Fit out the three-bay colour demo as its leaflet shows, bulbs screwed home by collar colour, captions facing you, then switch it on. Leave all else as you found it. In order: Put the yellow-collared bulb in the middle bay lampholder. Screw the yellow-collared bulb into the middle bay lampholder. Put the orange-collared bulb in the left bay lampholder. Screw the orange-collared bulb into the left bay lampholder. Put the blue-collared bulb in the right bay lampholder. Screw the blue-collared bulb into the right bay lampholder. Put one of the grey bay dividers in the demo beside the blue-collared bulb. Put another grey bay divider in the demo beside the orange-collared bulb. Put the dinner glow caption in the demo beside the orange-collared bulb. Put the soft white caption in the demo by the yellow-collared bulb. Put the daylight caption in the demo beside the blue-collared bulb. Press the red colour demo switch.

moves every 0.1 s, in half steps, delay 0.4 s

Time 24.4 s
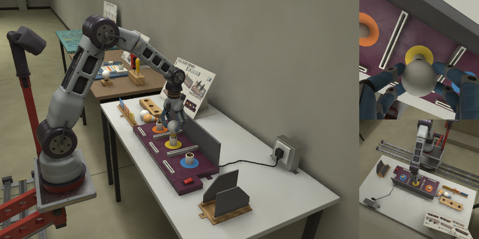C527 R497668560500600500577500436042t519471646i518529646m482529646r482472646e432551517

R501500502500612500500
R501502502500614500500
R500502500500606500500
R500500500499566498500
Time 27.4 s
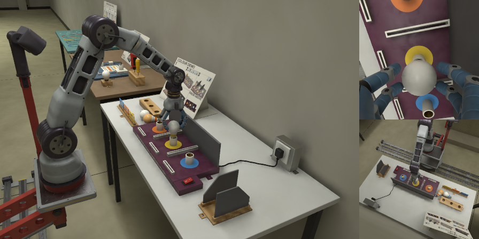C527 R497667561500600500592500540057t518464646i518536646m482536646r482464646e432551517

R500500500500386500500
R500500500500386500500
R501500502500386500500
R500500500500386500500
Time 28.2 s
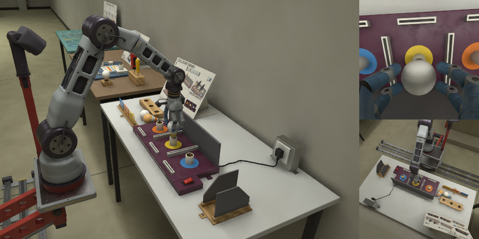C527 R497667561500600500449500586057t518464646i518536646m482536646r482464646e432551517

hold
hold
R500502500t500503500i500497500m500497500r500503500
R500504500t500507500i500495500m500495500r500507500
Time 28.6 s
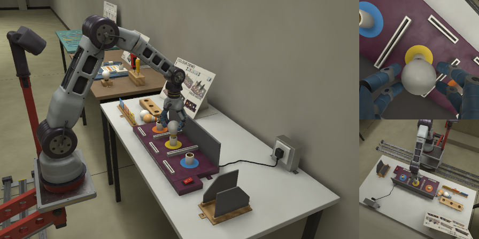C527 R497667561500600500409500540057t518464646i518536646m482536646r482464646e432551517

R500504500t500505500i500495500r500505500
R500504500500508500500t500504500i500495500m500495500r500504500
R500502500500546500500t500499500i500495500m500495500r500504500
R500502500500588500500i500495500m500495500r500500501
R500500500500610500500t500504499i500495499m500495499r500505499
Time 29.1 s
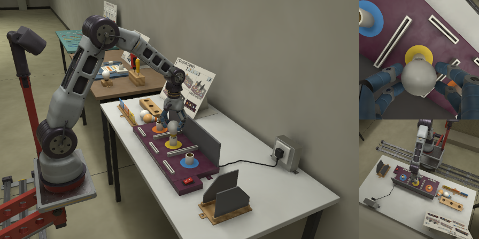C527 R497668561500600500409500540049t518468646i518533646m482533646r482468646e432551517

R500500500500614500500t500512497i500486496m500486496r500514496
R500500500500614500500t500518496i500477493m500477493r500524493
R500500500500614500500t500517496i500476492m500476492r500524493
R500500500500614500500
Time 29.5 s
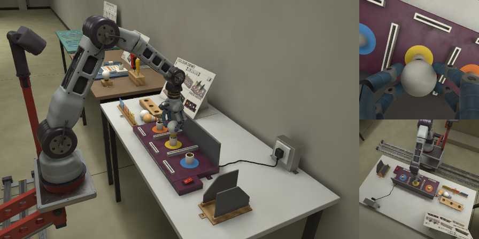C527 R497668561500600500434500575045t518468646i518529647m482529647r482469647e432551517

R498500501500616500500
R498500501500616500500
R498500501500614500500
R498500501502614499500
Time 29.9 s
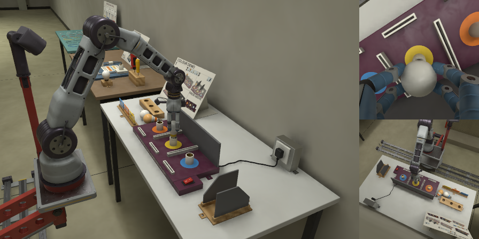C527 R497668561500600500513500599040t518472646i518528646m482527646r482472646e432551518

R498500501502614499500
R498500501500614500500
R499500503500614500500
R499500503500614500500
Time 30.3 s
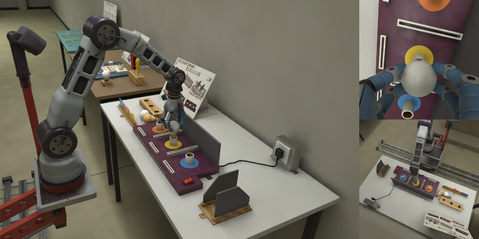C527 R497668560500600500583500555040t518472646i518528646m482527646r482472646e432551518

R499500503500614500500
R501500502500614500500
R501500502502614499500
R499500503499614498500
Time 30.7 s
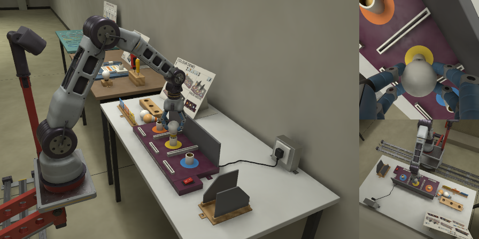C527 R497668560500600500597500474040t518472646i518528646m482527646r482472646e432551518

R499500503500614500500
R501500502500614500500
R501500502500616500500
R501500502500614500500
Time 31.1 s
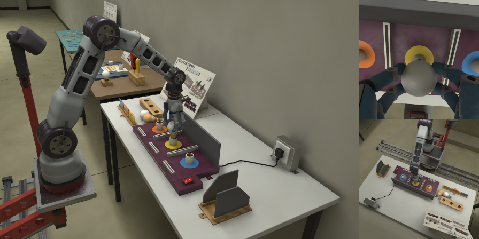C527 R497669560500600500544500410040t518472646i518528646m482527646r482472646e432551517

R501500502500606500500
R501500502500568500500
R501500502500528500500
hold
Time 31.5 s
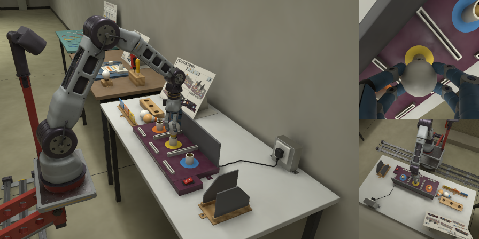C527 R497669560500600500462500408040t518472646i518528646m482527646r482472646e432551518

Rt500516495r500520494
R500500500t500512496i500482495m500481494r500515495
Rt500504499i500494499m500493499r500505499
R500498500t500500501i500501500m500501500r500500501
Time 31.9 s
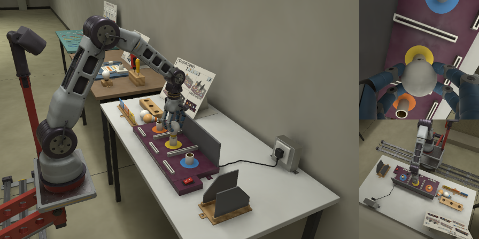C527 R497669561500600500431500428041t518471646i518528646m482529646r482473646e432551518

R501496502t500500501r500500501
Rt500500499r500500499
R500496500t500500499i500499500m500500499r500500499
R500494500t500497499i500501500m500502500r500498499
R500484500t500493500i500506500m500506500r500493500
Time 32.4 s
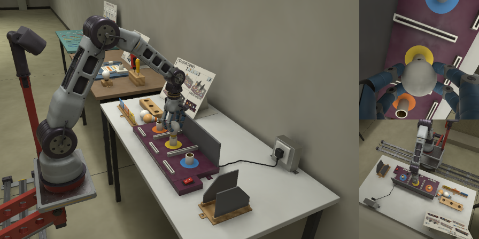C527 R497668561500600500430500428044t518469647i518529646m482530646r482472646e432551517

R498470501t500491500i500511499m500510500r500488500
R494450507507500501500t500491500i500512499m500510500r500488500
R488442518518498501500i500507500r500493500
R472468537539496502500
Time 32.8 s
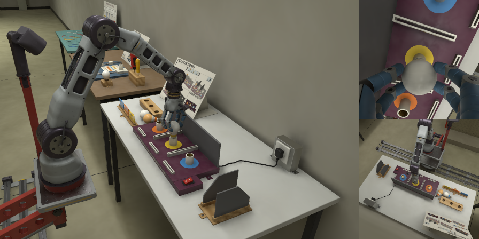C527 R497668561500600500429500430047t518468646i518531647m482532646r482470646e432551517

R457502558556496501500
R453520566558500494500
R453524571551504488500
R450524569538504483500
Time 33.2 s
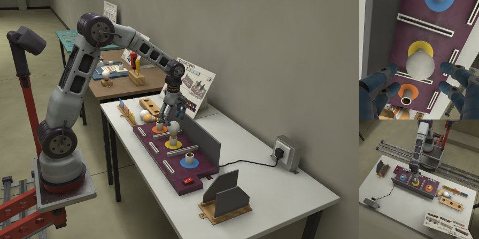C527 R496658563499600506429504430069t518458646i518543646m482542646r482458646e427548514

R452526569528504478500
R453524566516504476500
R456524563506504476500
R457522558499502477500
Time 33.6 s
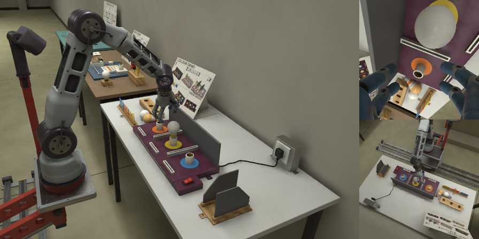C527 R486660577503590544430533437070t518457646i518543646m482543646r482457646e422545510

R461520552494502481500
R467516548491502484500
R469514547490500485500
R469514547488500487500
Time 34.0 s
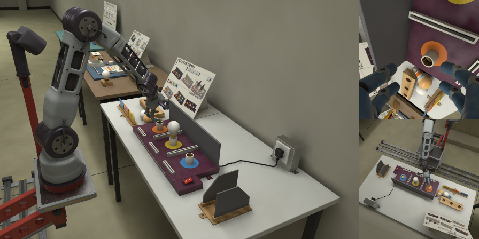C527 R477665592519582554436552444070t518457646i518543646m482543646r482457646e417545514

R472512548487502490500
R469514547484502493500
R468514549481500497500
R465516557478502500500
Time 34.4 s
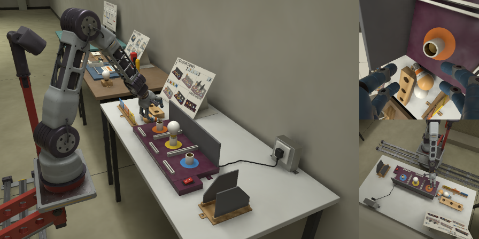C527 R469669602530582549442556441070t518457646i518543646m482543646r482457646e413546522

R460520561477502503500
R464518555480502508500
R470516549483502511500
R481510533489502511500
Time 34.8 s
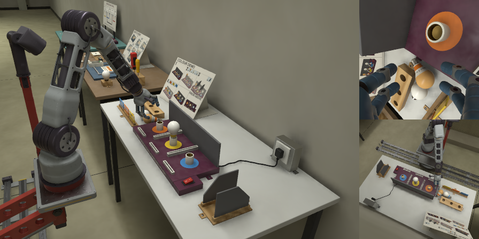C527 R464672612536584540445554436070t518457646i518543646m482543646r482457646e411549531

R491504514
R499500503
R500500500500500500500
hold
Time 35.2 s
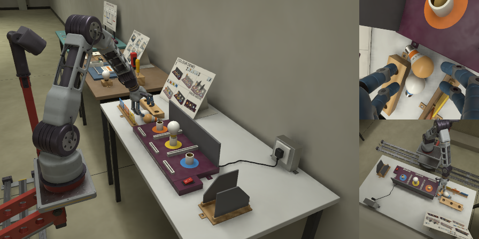C527 R456676623532591526442540429070t518457646i518543646m482543646r482457646e410555542

hold
R502508499
R506522500
R510540503
R512552504497498499500
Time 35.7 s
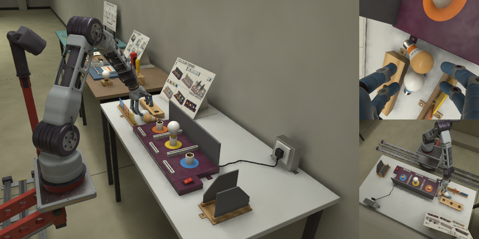C527 R454677625529593524441537429070t518457646i518543646m482543646r482457646e410556544

R513552506
R512544508
R510534509
R509526505
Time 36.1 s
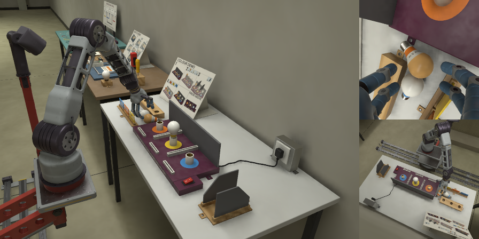C527 R456683625530593523441537429070t518457646i518543646m482543646r482457646e412558547

R506516504
hold
hold
Rt501501500m500499500r500501500
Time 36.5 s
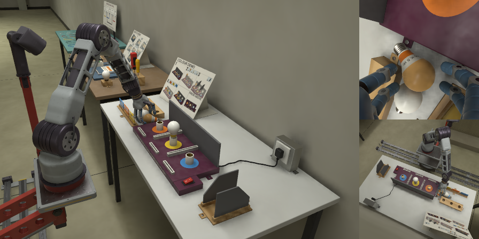C527 R458691627530593523441536428070t518457646i518543646m482543646r482457646e415563553

Rt501504500i500496500m500496500r500504500
Rt500508500i500492500m500492500r500508500
Rt500510500i500490500m500490500r500510500
Rt500511500i500489500m500489500r500511500
Rt500507500i500493500m500493500r500506500
Rt500502499i500496499m500495499r500504499
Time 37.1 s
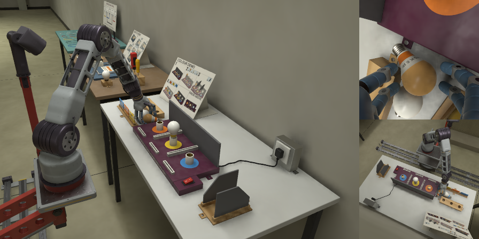C527 R459693627530593523441537428066t519459646i518541646m482541646r482460646e416565554

Rt500505498i500494498m500492498r500505498
Rt500510498i500489498m500487498r500510498
R500486500t500511498i500489498m500487498r500511498
R500460500t500512498i500488498m500487497r500511498
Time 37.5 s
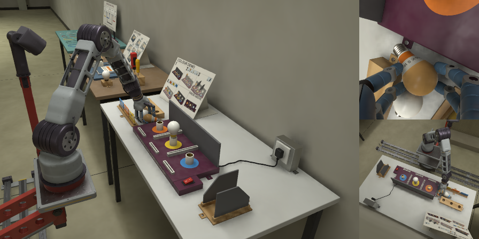C527 R459693627530593523441537428049t519467647i518532646m482532647r482470646e416564554

R502440495495486493500t500512498i500487497m500486497r500512498
R506434489487462484500i500485496m500486496r500513497
R511444485482444477500t499512497i500483496m500484496r500514496
R514462481478436472500t499513496i500482495m500483495r500515495
R514476481476434471500t499514496i500481495m500482495r500516495
